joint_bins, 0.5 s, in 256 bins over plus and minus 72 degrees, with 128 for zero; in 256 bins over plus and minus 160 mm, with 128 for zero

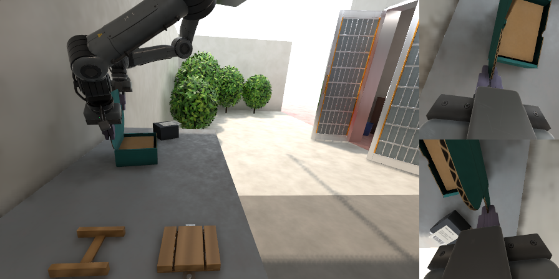R joints 11 8 -9 72 -59 -72 -18, 442 -171 189, 1 11 -99, 99 -12 0, 2. L joints 32 17 -45 42 -58 -13 -14, 465 122 147, -2 -51 -86, -100 4 0, 6. Torso joints 746. Base. Camera 360 835 362, -32 -89 -32, -94 33 5

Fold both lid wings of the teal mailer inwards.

114 126 128 144 152 126 152 0 96 137 143 172 156 110 160 0 128 128 128 128
